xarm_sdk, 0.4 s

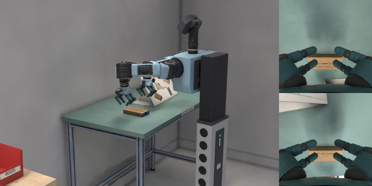R 422 17 953, -1 9 -100, -100 -7 0, 37, tips 19 -26 110, 19 27 111, -19 26 111, -19 -27 111. L 406 251 950, 1 -7 -100, 100 8 0, 37, tips 19 27 111, 19 -26 111, -19 -27 111, -19 26 110. Base. Camera -1290 2094 1684, 63 -74 -25, -76 -65 -1
right.set_servo_cartesian([422.4, 16.7, 953.2, -179.9, 5.1, -86.0])
right.set_gripper_position(279)
right.move_thumb(18.7, -26.1, 110.3)
right.move_index(18.6, 26.8, 111.1)
right.move_middle(-18.6, 26.4, 110.7)
right.move_ring(-18.6, -26.6, 110.9)
left.set_servo_cartesian([406.1, 250.8, 949.9, 179.8, 4.2, 94.4])
left.set_gripper_position(280)
left.move_thumb(18.6, 26.7, 111.0)
left.move_index(18.6, -26.2, 110.5)
left.move_middle(-18.6, -26.8, 111.1)
left.move_ring(-18.6, 26.0, 110.3)
base.move(0.0, 0.0, 0.0)

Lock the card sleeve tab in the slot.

finish()
